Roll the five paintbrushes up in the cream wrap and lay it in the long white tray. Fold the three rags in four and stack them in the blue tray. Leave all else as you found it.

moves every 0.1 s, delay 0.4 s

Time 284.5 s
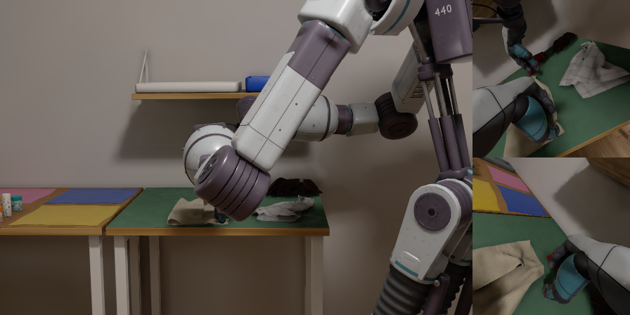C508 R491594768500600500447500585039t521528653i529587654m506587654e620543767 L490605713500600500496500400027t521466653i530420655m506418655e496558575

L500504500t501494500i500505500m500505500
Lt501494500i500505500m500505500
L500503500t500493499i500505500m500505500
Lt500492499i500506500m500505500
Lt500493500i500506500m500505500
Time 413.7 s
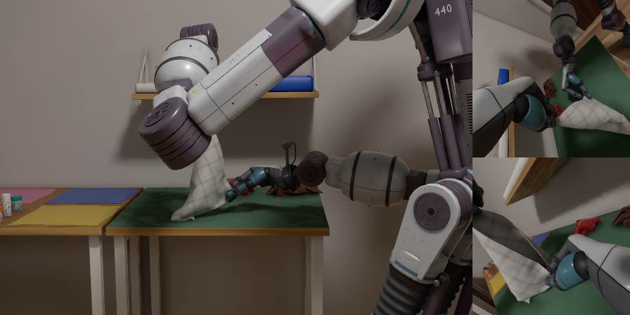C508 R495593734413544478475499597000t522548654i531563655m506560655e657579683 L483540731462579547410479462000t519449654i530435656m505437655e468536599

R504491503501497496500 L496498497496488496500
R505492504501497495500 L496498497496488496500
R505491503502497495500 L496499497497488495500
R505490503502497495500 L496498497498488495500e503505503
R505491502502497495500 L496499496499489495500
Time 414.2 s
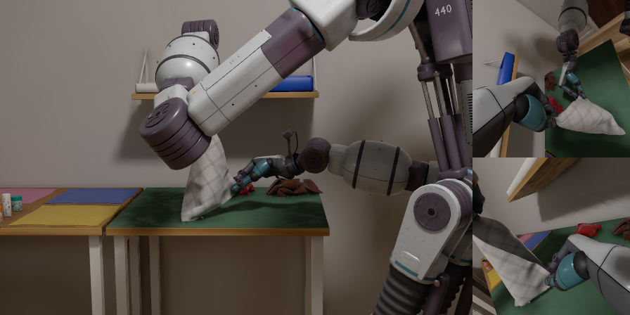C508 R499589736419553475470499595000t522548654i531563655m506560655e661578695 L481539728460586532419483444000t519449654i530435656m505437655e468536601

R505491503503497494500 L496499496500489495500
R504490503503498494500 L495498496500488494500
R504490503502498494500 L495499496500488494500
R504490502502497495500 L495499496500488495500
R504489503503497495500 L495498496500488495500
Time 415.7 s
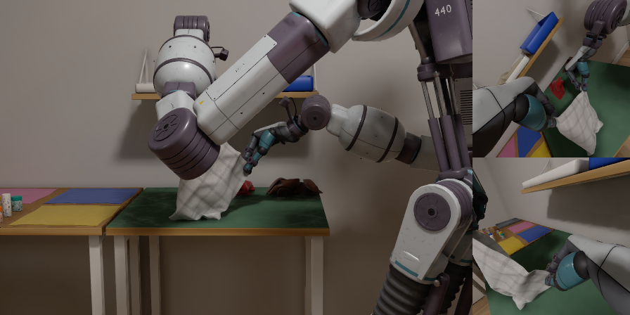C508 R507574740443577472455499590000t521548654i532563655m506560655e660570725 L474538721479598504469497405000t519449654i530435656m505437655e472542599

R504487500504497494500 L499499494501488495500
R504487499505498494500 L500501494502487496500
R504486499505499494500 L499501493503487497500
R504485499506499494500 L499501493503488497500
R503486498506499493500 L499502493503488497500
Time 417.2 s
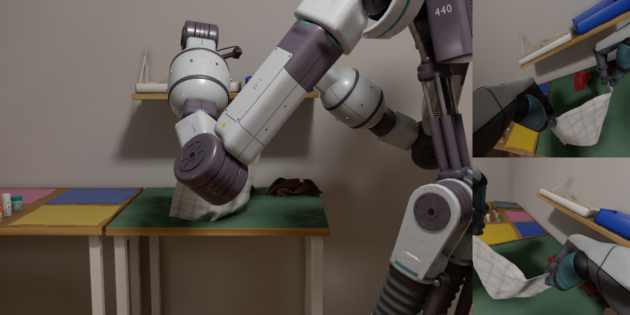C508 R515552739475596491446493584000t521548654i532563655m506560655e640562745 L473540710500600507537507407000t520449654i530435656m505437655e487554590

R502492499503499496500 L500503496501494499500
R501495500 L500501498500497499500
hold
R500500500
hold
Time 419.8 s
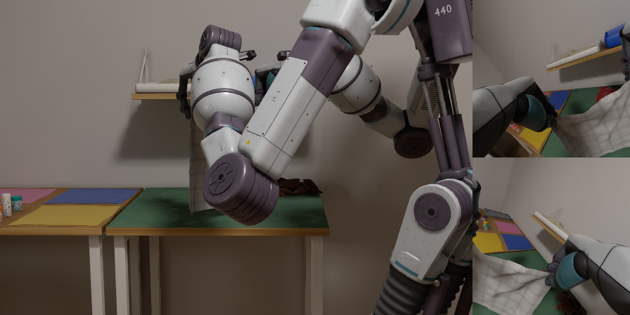C508 R518534739474594520447469579000t521548654i532563655m506560655e630555754 L472534706490594531558531425000t520449654i530435656m505438655e500562579

hold
hold
hold
hold
hold
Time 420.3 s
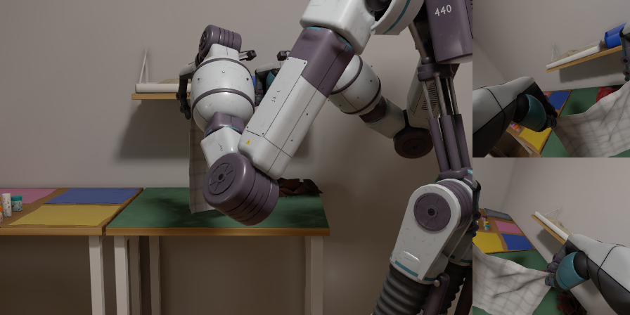C508 R518534739474594520447469579000t521548654i532563655m506560655e630555754 L472534706490594531558531425000t520449654i530435656m505438655e501562579

hold
hold
hold
hold
hold
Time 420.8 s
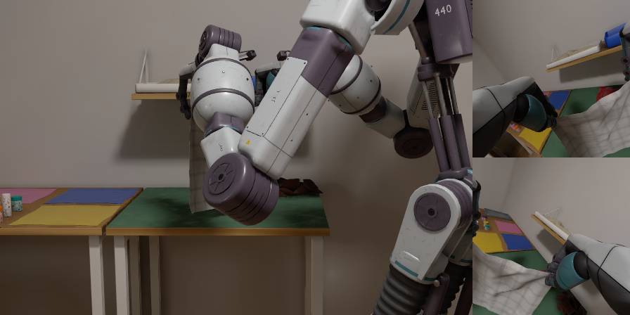C508 R518534739474594520447469579000t521548654i532563655m506560655e630555754 L472534706490594531558531425000t520449654i530435656m505438655e501562579

hold
R500505501e504498502 L499505501
R499510502 L498510502
R498515504 L497514504
R497517507 L495517505
R495517509 L493518507
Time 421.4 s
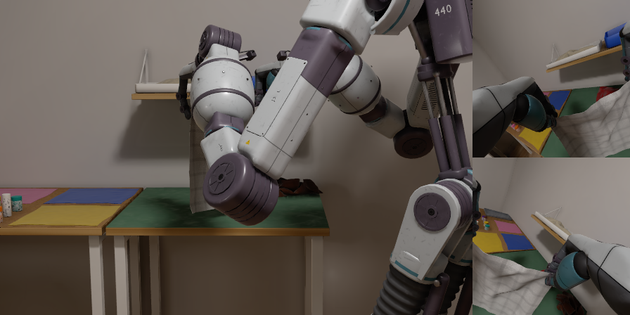C508 R518534739474594520447469579000t521548654i532563655m506560655e630555754 L472534706490594531558531425000t520449654i530435656m505438655e501562579

R493516511 L492516510
R491515512 L491515513500500500500
R489515514e505497503 L490515514
R489515514 L489515514
R490515514 L490515513
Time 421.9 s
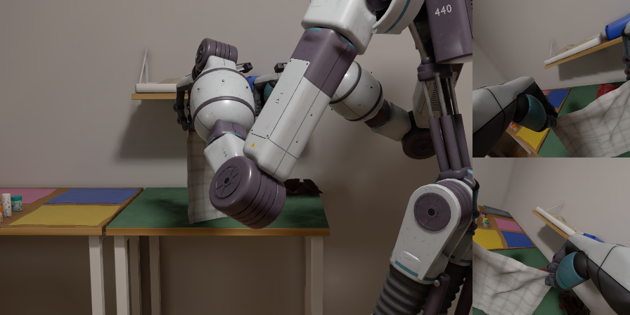C508 R516542742474595519447469579000t521548654i532563655m506560655e635556754 L469542709490594531558531425000t520449654i530435656m505438655e504563578

R491515513 L491515512
R491515512 L491515512
R491516512 L490516512500500500500
R491516513 L490516512
R491515513 L491515513
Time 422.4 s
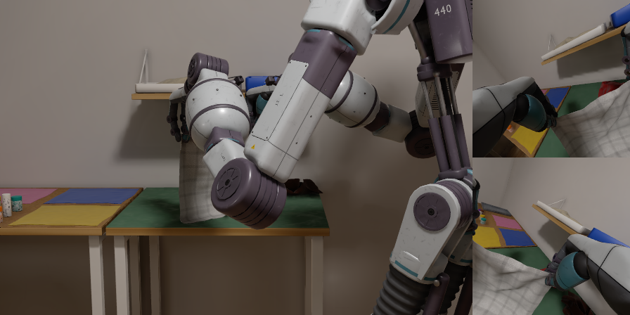C508 R510551750474595519447469579000t521548654i532563655m506560655e638555755 L464551717490595531558530425000t520449654i530435656m505438655e504565582

R491516512e502498502 L491515512501500501500
R492516512501500501500 L491516512
R492516512 L491516512502500501500
R491516512501500501500 L491516512
R491516512 L491517511501499501500
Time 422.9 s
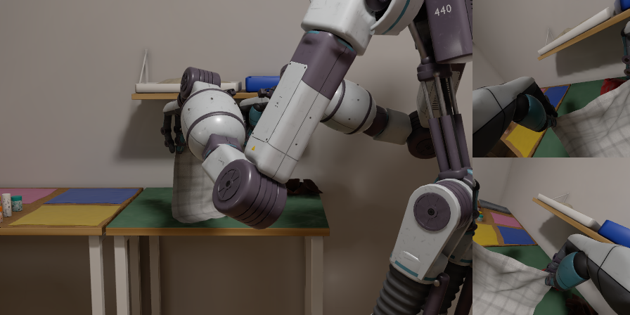C508 R505559757474595519447469579000t521548654i532563655m506560655e639556754 L459559724490595531558530424000t520449654i530435656m505438655e505566586

R492517511502500502500 L491517511502499502500
R492518510 L492517511
R493517509502500502500e501501499 L493517509502500502500
R494515509502501502500e501500500 L494516508502500502500
R496514507 L496515506
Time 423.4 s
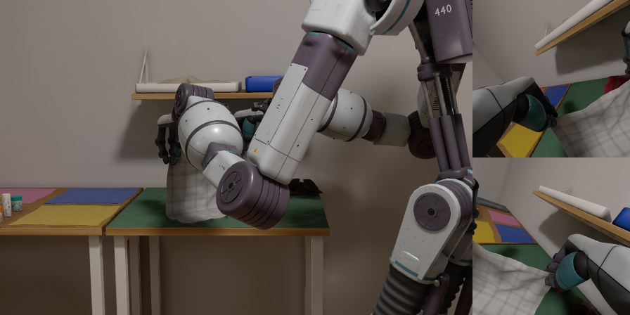C508 R501568764473594521448467579000t521548654i532563655m506560655e640556754 L454568730489594533558533425000t520449654i530435656m505438655e507567590

R497510504501500501500 L497509505502499501500
R498505502 L498505502
L500502500500500500500
hold
hold
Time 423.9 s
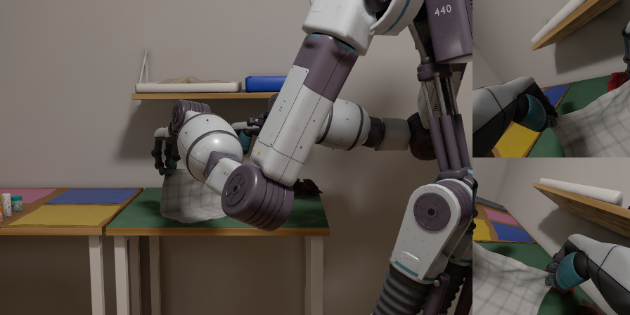C508 R497577768471593524449464578000t521548654i532563655m506560655e640557753 L451577735486593535557536426000t520449654i530435656m505438655e509569592

hold
hold
hold
hold
R503501496501500501500 L503501496501500501500
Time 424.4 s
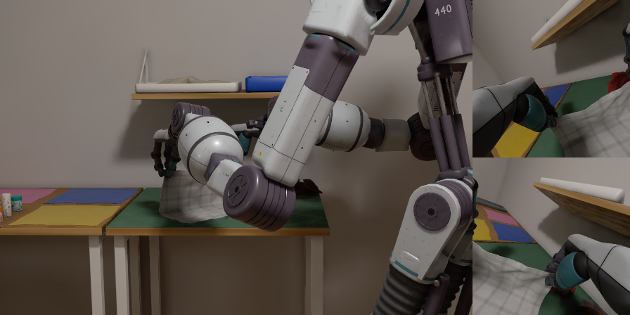C508 R497578769470592525449463578000t521548654i532563655m506560655e640557752 L451578735486592536557537427000t520449654i530435656m505438655e510569593

R506502492503500502500 L506502492503500502500
R509504487504500503500 L509504487504499503500
R511505484505501504500 L512506484505499504500
R513508483506501504500 L513509483506499504500
R513511483506501504500e515506488 L513511483506499504500
R512513483506501504500 L512512484506499504500
R511514484506500504500 L512513484505499504500
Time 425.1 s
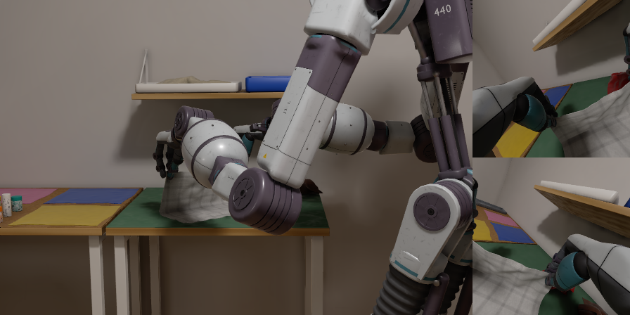C508 R499578766468591528450459576000t521548654i532563655m506560655e643558750 L453579732484591539557541428000t520449654i530435656m505438655e514570588

R511516484505500504500 L512516485505499504500
R511516485505501504500 L511516486506499505500
R510518486506501504500e511506486 L510518486506499505500
R509519488506501504500e510505488 L509519487506500504500
R509519488506501504500e510505487 L509519488506500504500
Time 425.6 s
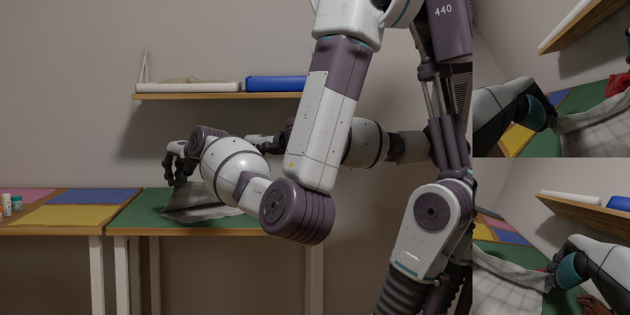C508 R505584757462584538455447572000t521548654i532563655m506560655e652562743 L459584723477585548554552434000t520449654i530435656m505438655e529573576

R508519488506501504500e509506487 L508520489505499504500
R508519489505501504500e507505488 L508520489505499504500
R508518490504500503500 L508517490504499503500
R506514492503500503500 L506513492503499502500
R504511494502500502500 L505511495502500502500
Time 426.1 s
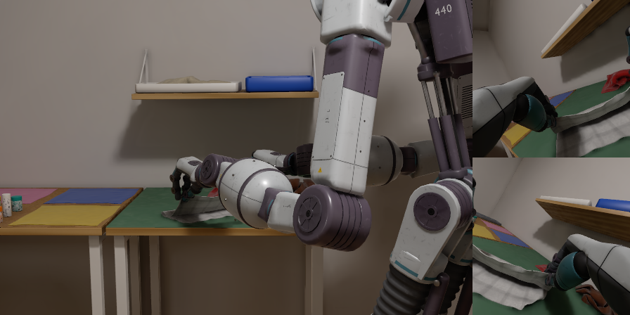C508 R511593750457577547460437566000t521548654i532563655m506560655e658566735 L464593716470576557550564441000t520449654i530435656m505438655e545574568

R502505497 L502506498
L500502499
hold
R500501500
hold
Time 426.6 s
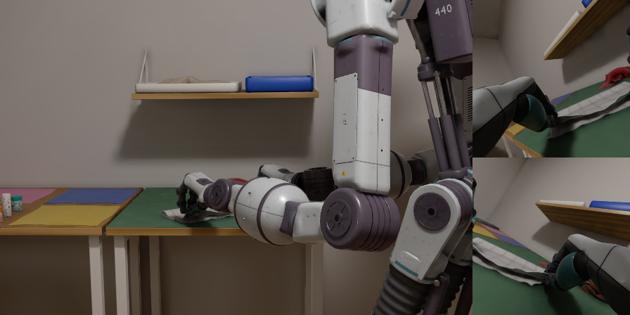C508 R514601745452570553465430562000t521548654i531563655m506560654e661568729 L468601712465571562547570447000t520449654i530435656m505438655e556575566

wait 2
R501500500t502519494i498489496m500498498 Lt503483493i499512495m501504497
R501499499t501506497i498501499m500507499 L500499499t502496497i500498499m501495499
R502499499501501500500t500493499i498506499m500510499 L501498498t502510499i500490499m500485501
R502498498t500488499i499515500m500516500 L501498498500499500500t502514500i500487500m500484501
R502498498t502487499i500518500m500514501 L501498498t502516500i500487499m500486500
R502498499t501492500i500515500m500510501 L501498498t500509501i500493500m500494500
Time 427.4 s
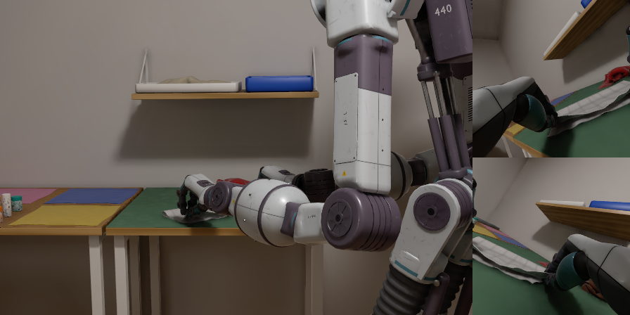C508 R514601745453570553465430562000t521548654i531563655m506560654e661568729 L468602712465570562547570446000t520449654i530435656m506438654e557575566

R501499499t500498500i500505500 L501498498t500503500m500499500
R501499499i500499499
R500499499i500498500 Lt500499500i500501500
hold
hold
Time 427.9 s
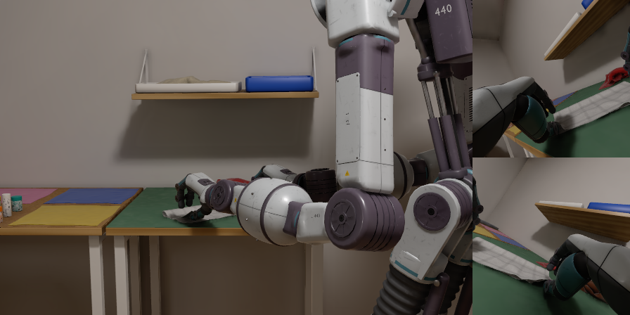C508 R515601744453570554465429562024t522536653i530581655m506579654e662568729 L468601710465571561548570447024t522464653i530420654m506420655e558575566

hold
R505499495t500496500i500503500m500504500 L503499493t500503500i500496500m500496500
R510499490t500493500i500507500m500507500 L506498486t500507500i500493500m500493500
R516497487499500499500t500491500i500508500m500508500e513497499 L509497481t500508500i500491500m500491500
R519494488497499498500t500494500i500506500e516495502 L510495480499501499500t500506500i500494500m500494500
R520487494493499497500m500503500e519492507 L508488483495501496500
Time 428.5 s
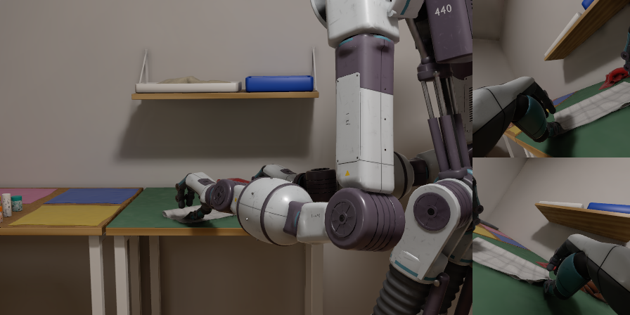C508 R516600744453570554465429562022t521537653i530579655m506579654e662568728 L469600710465570561547570447022t522464653i530421655m506421655e558575565

R519482500490499495500e519489511 L505482487491501493500
R517477502488499494500e516487515 L504476492489502492500
R517477501488498493500 L505476495488502491500
R515476504489498493500 L506477500489501492500
R514476507490498494500 L507476504489501493500
